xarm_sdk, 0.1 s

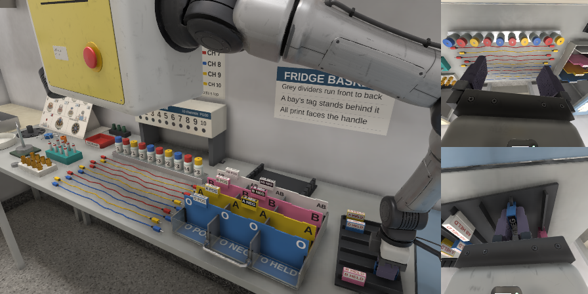R 309 -525 29, 0 0 -100, -97 -24 0, 12. L 393 369 310, 6 -6 -100, -6 -100 5, 94. Base. Camera -354 -528 609, 72 56 -41, 61 -79 -1
right.set_servo_cartesian([308.9, -524.9, 29.4, 179.9, -0.1, -76.4])
right.set_gripper_position(111)
left.set_servo_cartesian([393.1, 368.8, 310.0, 176.9, -3.5, -3.3])
left.set_gripper_position(850)
base.move(0.0, 0.0, 0.0)

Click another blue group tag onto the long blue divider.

right.set_servo_cartesian([308.9, -524.9, 36.4, 180.0, -0.2, -76.3])
right.set_gripper_position(2)
base.move(0.0, 0.1, 0.0)
